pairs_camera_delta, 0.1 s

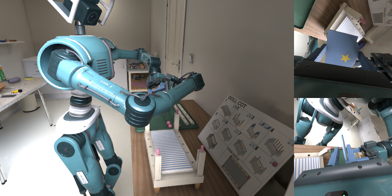R 44 -19 812, -74 22 63, -3 -95 29, 24. L 51 -3 893, 4 96 -29, 55 -27 -79, 98. Base. Camera 1352, 0 -94 -35

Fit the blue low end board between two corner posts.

R: position x=-16 y=+5 z=+14 rotation rx=+0.0 ry=+0.1 rz=+0.1 | L: position x=+0 y=-1 z=+0 grip=-10
